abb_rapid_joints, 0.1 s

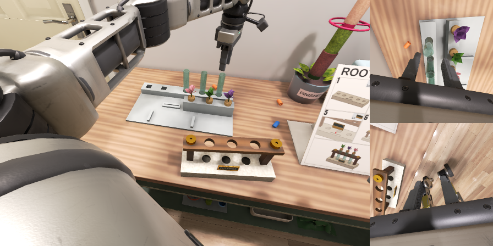R joints 117 42 -106 118 -72 83 91, 370 -140 231, 0 0 -100, -33 -94 0, 36. L joints 92 26 -89 39 -90 93 -65, 609 291 180, -1 -1 -100, -98 -22 1, 42. Torso joints 415. Base. Head 40 49. Camera 100 50 485, 50 42 -75, 64 -77 0
T_ROB_R: MoveAbsJ [116.5,41.8,-106.3,117.5,-71.7,82.8,91.3], vmax, fine, tool0;
T_ROB_R: g_MoveTo 36.2;
T_ROB_L: MoveAbsJ [91.8,26.2,-89.3,38.8,-89.6,92.6,-64.8], vmax, fine, tool0;
T_ROB_L: g_MoveTo 42.3;
Set_torso [415.3];
Set_base [0.0,0.0,0.0];
Set_head [39.9,49.0];

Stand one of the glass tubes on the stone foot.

T_ROB_R: MoveAbsJ [116.5,41.9,-106.3,117.5,-71.7,82.8,91.3], vmax, fine, tool0;
T_ROB_L: MoveAbsJ [89.6,24.4,-89.6,34.9,-90.3,90.0,-65.7], vmax, fine, tool0;
